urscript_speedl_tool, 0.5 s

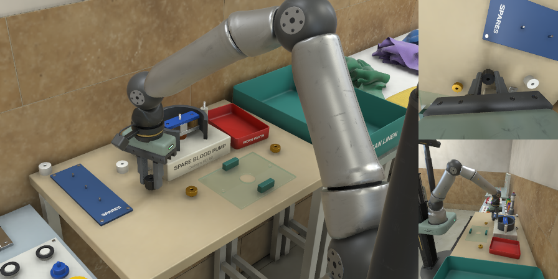R -121 679 945, 0 100 0, -87 0 49, 27. Camera 710, 1 52 86, 100 -1 0

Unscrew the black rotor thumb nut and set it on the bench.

speedl(in_tool([0.001, 0.000, 0.023, 0.00, 0.00, 0.00]), a=5)
rq_move(255)
